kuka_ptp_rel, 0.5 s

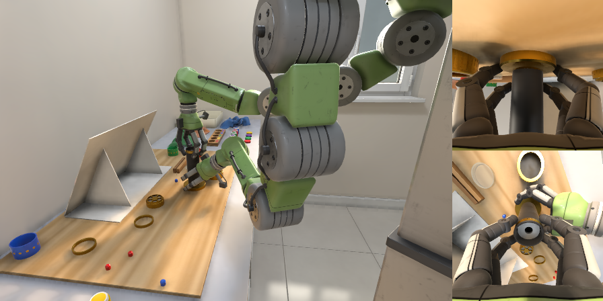R joints -31 52 9 46 51 -136 -111, 595 114 950, 0 -1 -100, -97 -23 0, 34, tips 18 -23 147, 18 27 147, -18 27 147, -18 -22 146. L joints -24 -7 22 84 122 73 120, 602 116 836, 74 26 -62, -33 94 0, 80, tips 19 48 146, 18 -48 146, -18 -32 146, -18 31 146. Torso joints 714. Base. Camera -160 513 1260, 76 -56 -34, -60 -80 -2

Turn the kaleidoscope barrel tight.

R: PTP_REL {A1 0.12, A2 -0.74, A3 1.85, A4 -1.77, A5 -0.75, A6 1.40, A7 14.52}
R: GRIP(11.8)
R: SET_thumb({thumb_x 0.2, thumb_y 33.0, thumb_z -16.7})
R: SET_index({index_x 0.0, index_y -45.7, index_z -24.5})
R: SET_middle({middle_x 0.0, middle_y -44.9, middle_z -24.5})
R: SET_ring({ring_x 0.0, ring_y 41.1, ring_z -25.8})
L: GRIP(64.9)
L: SET_thumb({thumb_x 0.0, thumb_y -10.8, thumb_z -1.5})
L: SET_index({index_x 0.5, index_y 15.8, index_z -3.5})
L: SET_middle({middle_x 0.0, middle_y 15.1, middle_z -3.5})
L: SET_ring({ring_x 0.0, ring_y -15.1, ring_z -3.5})
